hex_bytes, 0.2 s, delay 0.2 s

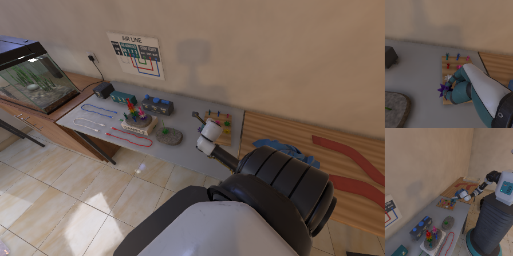R 60 596 478, -38 88 26, 57 0 82, 1, tips 15 34 124, 16 57 125, 6 44 68, -10 41 60, -22 40 54. Base. Head -40 51. Camera 705, 0 78 63, 100 0 0

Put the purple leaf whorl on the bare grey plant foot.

9C977286D8CC80B67FFEA800800800800800800800800800800800800800800800800800800800800
